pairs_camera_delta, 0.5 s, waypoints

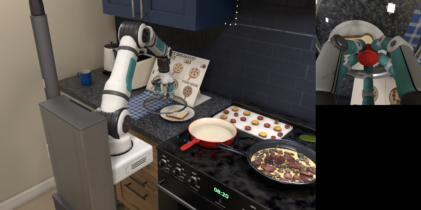R 38 -45 1743, 3 90 44, -1 -44 90, 29, tips 0 -22 147, 20 -6 147, 13 18 146, -14 19 146, -22 -7 147. Base. Camera 872, -2 -90 -44

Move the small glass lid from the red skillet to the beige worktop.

position x=-146 y=-49 z=+119 rotation rx=+0.0 ry=-15.6 rz=-7.4 grip=-15 thumb thumb_x=+0 thumb_y=+22 thumb_z=-12 index index_x=-29 index_y=+9 index_z=-19 middle middle_x=-17 middle_y=-22 middle_z=-17 ring ring_x=+16 ring_y=-26 ring_z=-19 little little_x=+30 little_y=+9 little_z=-19 | base forward=+0 left=+0 turn_left=+0.0
